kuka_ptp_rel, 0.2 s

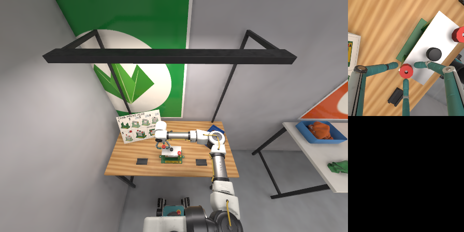R joints 90 14 -95 100 89 -86 -95, 533 79 160, 0 0 -100, -100 -2 0, 45, tips 0 -29 200, 25 15 199, -25 14 199. Torso joints 447. Base. Camera 60 -5 1119, 66 -1 -76, -2 -100 0

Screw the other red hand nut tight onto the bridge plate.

PTP_REL {A1 0.31, A2 -0.11, A3 -0.34, A4 -0.05, A5 0.24, A6 0.26, A7 -25.19}
GRIP(44.7)
